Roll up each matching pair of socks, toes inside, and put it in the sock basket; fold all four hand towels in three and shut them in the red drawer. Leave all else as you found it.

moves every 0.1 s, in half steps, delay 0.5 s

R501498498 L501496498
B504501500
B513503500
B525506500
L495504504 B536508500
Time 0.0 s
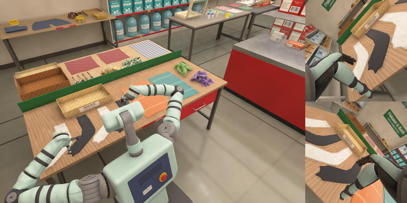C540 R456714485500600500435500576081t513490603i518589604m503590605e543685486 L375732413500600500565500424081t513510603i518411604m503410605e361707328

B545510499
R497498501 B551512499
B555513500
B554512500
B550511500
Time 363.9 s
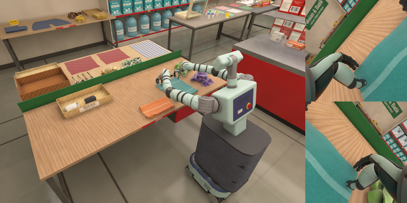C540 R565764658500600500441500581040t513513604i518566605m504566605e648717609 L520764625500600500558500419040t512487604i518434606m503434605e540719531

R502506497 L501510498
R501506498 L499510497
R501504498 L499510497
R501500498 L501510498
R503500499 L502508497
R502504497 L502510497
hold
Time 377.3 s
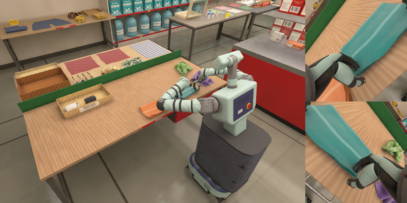C540 R609761599517596476444529578030t513518604i518561605m503561605e683720619 L562761565517596477556471422030t513482604i518439605m504439605e521724500

R508476488 L508476488503500502500
R506482492502500501500 L507480493
R503488495 L505488496
hold
hold
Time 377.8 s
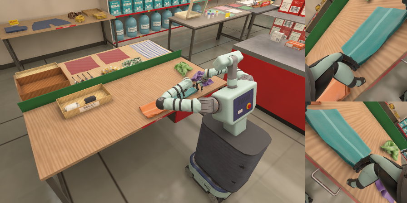C540 R612757593515597479443526578030t513518604i518561605m503561605e685717619 L567757560516596479556474422030t513482604i518439605m504439605e520720499

R501488498 L501488498
R502476497 L502476497
R503464495 L503466495
R503456495 L503456495
R503450495 L503450495e500468507
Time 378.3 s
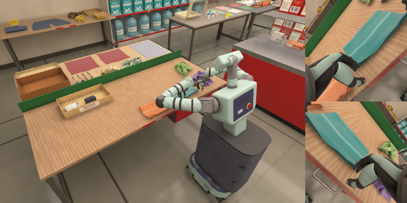C540 R613754592514597480443525579030t513518604i518561605m503561605e685714620 L568754559515597480556475421030t513482604i518439605m504439605e519717499

R503446495 L503446495e501466506
R503448495 L503448495e501464503
R503452495 L503452495e502466504
R502462497 L503464495e502476504
R501472498 L502474497e502484501
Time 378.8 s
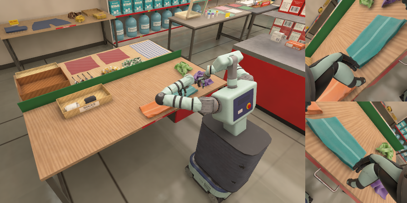C540 R614746591514597480443524579030t513518604i518561605m503561605e684708620 L568746558515597480556475421030t513482604i518439605m504439605e519710500

R501484498 L501484498e502494501
Le502504504
R502498497
hold
L504496498502500501500
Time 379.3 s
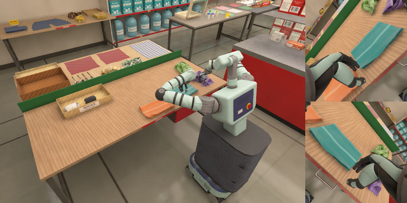C540 R614734590514597480443525579030t513518604i518561605m503561605e684697620 L568735557515597480556475421030t513482604i518439605m504439605e519701500

B500494500
L501496498 B500485500
R506498502500500500500 B500474500
L509496504 B500464500
B500455500
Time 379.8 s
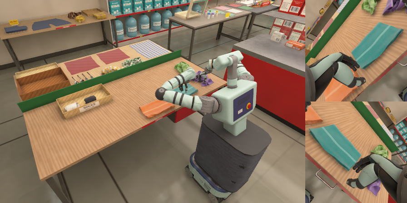C540 R614733590514597480443525579030t513518604i518561605m503561605e684696620 L568734557515597480556475421030t513482604i518439605m504439605e519700500

B500448500
B500442500
B500437500
B500435500
B500434499
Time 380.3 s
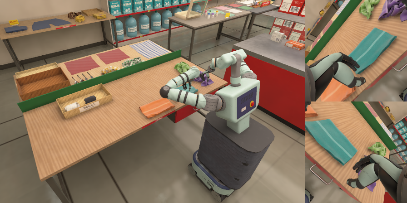C540 R625733598515597480443525579030t513518604i518561605m503561605e693696626 L579734565515597480557476421030t513482604i518439605m504439605e528699507

B500435499
B500437500
B500442500
B500448500
B500456500
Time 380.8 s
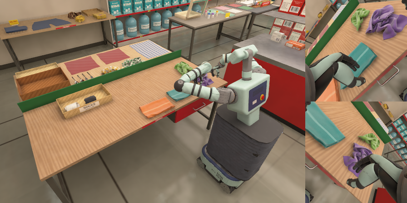C540 R652733617515597480443525579030t513518604i518561605m503561605e719696645 L607734584515597480557476421030t513482604i518439605m504439605e554699525

B500465500
B500475500
B500486500
hold
hold
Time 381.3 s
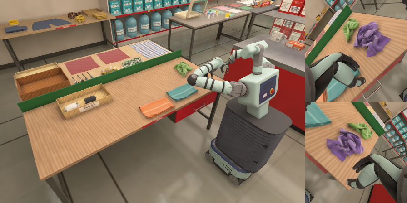C540 R679733636514597480443525579030t513518604i518561605m503561605e746696664 L633734603514597480557476421030t513482604i518439605m504439605e581699545

hold
hold
hold
R499500504502500501500t500495500i500504500m500504500 L499502509502498501500t500499500i500501500
R493504507503500502500i500505500m500505500 L492510519505498503500t500494499i500504499m500502499
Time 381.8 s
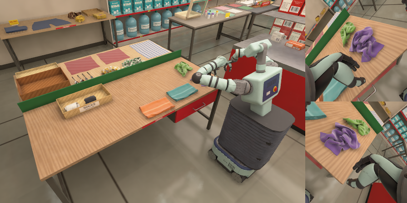C540 R686733641514597480443525579030t513518604i518561605m503561605e755696671 L640734608514597480556476421030t513482604i518439605m504439605e590699551

R486510510505500503500 L486518527508496506500t500498500i500502500m500502500
R484514513508500506500 L484524535509496508500t500496500i500503500m500502500
R482518517510500507500 L483530539510494510500t500492499i500505499m500503500
R479522517510500507500 L483536539512494508500t500501500i500499500m500501500
R477524516509500508500 L485540536513494509500i500498500e510560514
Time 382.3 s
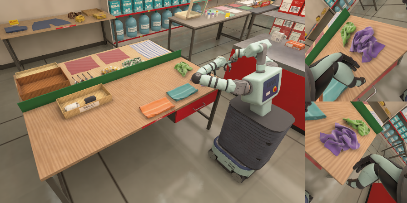C540 R686734642514597481443524579034t513516604i518562605m503562605e756696671 L640734610514597481557477421030t513482604i518440605m504439605e590700552

R477524516509500508500 L486542532512494511500m500499500e511560512
R475526515510500507500 L487544530510494510500e512556508
R474526514512500508500 L488546525510494507500
R476526510512500508500 L490548518508494506500
R478526507510500507500 L493546514507496504500
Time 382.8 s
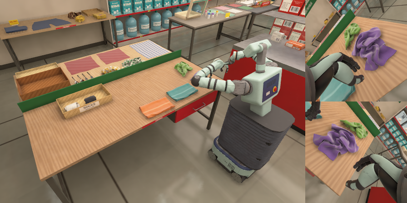C540 R680740646509599488442515580040t513513604i518566605m503566605e753702671 L634743620508599490562487423020t513476604i518444605m504442605e592709555

R482520505508500506500 L495536511505496503500
R487514501504500505500e492532494 L498524506
R494506498 L500512500
R498500499502500501500 L501502498502500501500
R501496498
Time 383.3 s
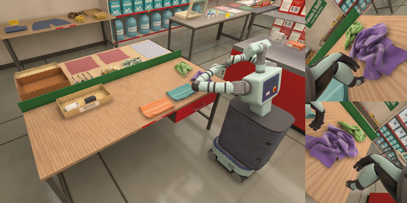C540 R672747651503600497442504581040t513513604i518566605m503566605e750712670 L630757628501600498567498426026t513480604i518441605m504442605e595722557

hold
hold
L504502501
L506508502
L509510501
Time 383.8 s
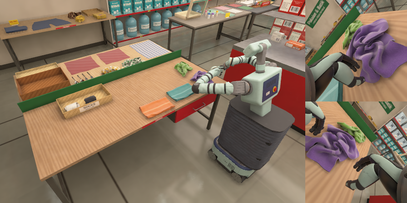C540 R670751652500600500442500581040t513513604i518566605m503566605e748717670 L630762629500600500568500427026t513480604i518441605m504442605e596727557

L509508501
L504504501
hold
hold
hold
L502500497
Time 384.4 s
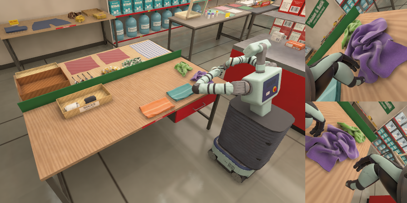C540 R670751652500600500442500581040t513513604i518566605m503566605e748717670 L631764630500600500568500427026t513480604i518441605m504442605e597729557

L501506498
L501510498
L501512498
L501510498
L502508497
L501508498
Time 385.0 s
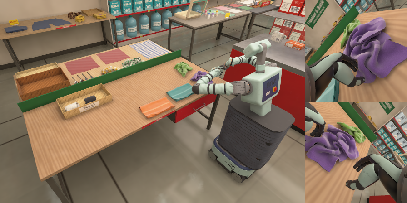C540 R670751652500600500442500581040t513513604i518566605m503566605e748717670 L631765630500600500568500427026t513480604i518441605m504442605e597730557

L501506498t500501501
Lm500500501
Lt500498500i500501500
Lt500493499i500504500m500502500
hold
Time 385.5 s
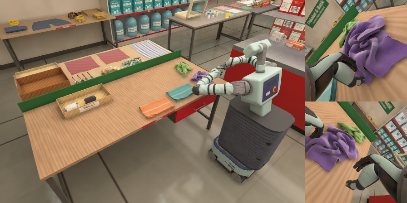C540 R670750652500600500442500581040t513513604i518566605m503566605e748717670 L631768630500600500568500427026t513480604i518441605m504442605e597732557

Lt500496500i500503500
Lt501492498i500506498m500503499
L502504497t502483494i499513496m500507498
L502502497t503473488i499519493m500510497
Lt503477489m500509497
L501500498i500514495m500507498
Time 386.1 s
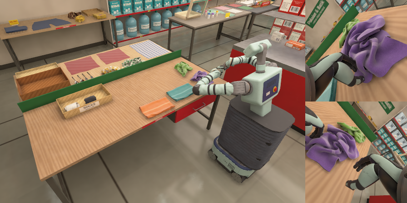C540 R670751652500600500442500581040t513513604i518566605m503566605e748717670 L631768630500600501568500427021t513476604i518443605m504443605e597732557

L501502498t503481491
Li499515494m500507498
Lt502480490i498515494m501507498
Lt502479489i499516493m501508497
L501504498m501508497
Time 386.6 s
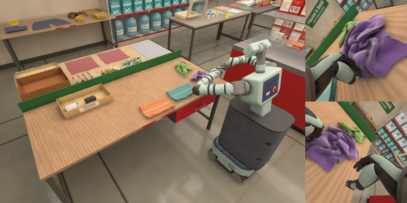C540 R670751652500600500442500581040t513513604i518566605m503566605e748717670 L631768630500600500568500427002t513465601i517451603m503450603e597732557

Lt503478489i501516493m500508497
hold
Lt502477488m500509496
Li499516493
L499502497
